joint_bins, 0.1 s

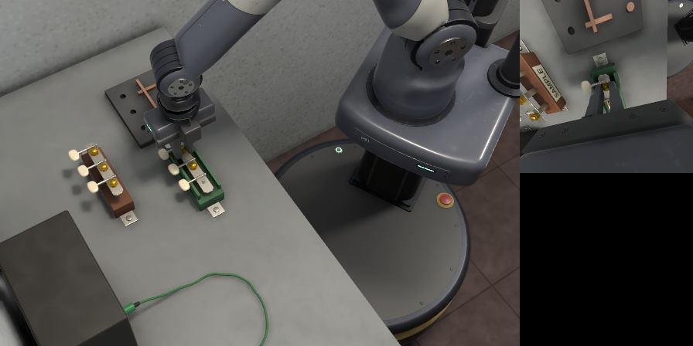R joints 46 44 96 0 40 73, 356 -307 56, 0 -1 -100, -88 48 -1, 13. Torso joints 535. Camera 904 104 1116, -46 -22 -86, -48 88 4

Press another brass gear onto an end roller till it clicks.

128 128 128 128 128 128 0 128
